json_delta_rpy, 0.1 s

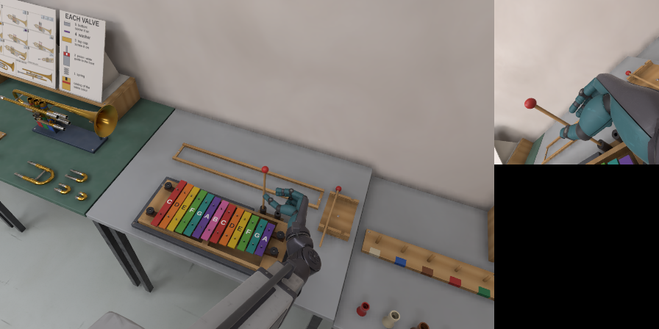R 632 215 178, 10 99 -5, 99 -10 -4, 24, tips 14 5 125, 21 43 115, 5 43 114, -8 26 70, -18 29 63. Base. Camera 130 -120 1000, 48 44 -76, 68 -73 1

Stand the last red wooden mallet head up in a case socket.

{"arm": {"position": {"x": 2.5, "y": -1.6, "z": -1.1}, "rotation": {"roll": -0.8, "pitch": 0.8, "yaw": -0.5}}}
